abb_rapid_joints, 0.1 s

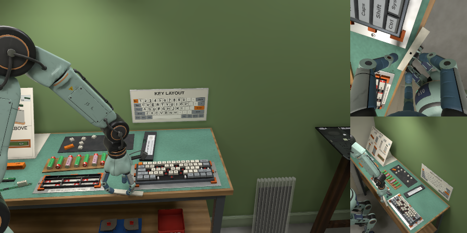R joints 39 12 128 13 33 130, 264 -229 35, -1 1 -100, -100 -2 1, 51, tips 0 -34 147, 29 17 147, -29 17 147. Torso joints 180. Base. Camera -372 -505 716, 86 11 -50, 14 -99 1
MoveAbsJ [38.8,12.3,127.6,12.7,33.0,129.7], vmax, fine, tool0;
g_MoveTo 51.2;
Set_thumb [0.0,-33.6,146.9];
Set_index [29.2,16.8,146.6];
Set_middle [-28.9,16.7,146.5];
Set_torso [179.5];
Set_base [0.0,0.0,0.0];

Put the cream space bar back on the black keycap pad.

MoveAbsJ [38.8,12.7,127.9,13.0,32.3,129.5], vmax, fine, tool0;
g_MoveTo 51.4;
Set_thumb [0.0,-33.7,146.9];
Set_index [29.9,16.7,146.5];
Set_middle [-29.1,16.7,146.5];
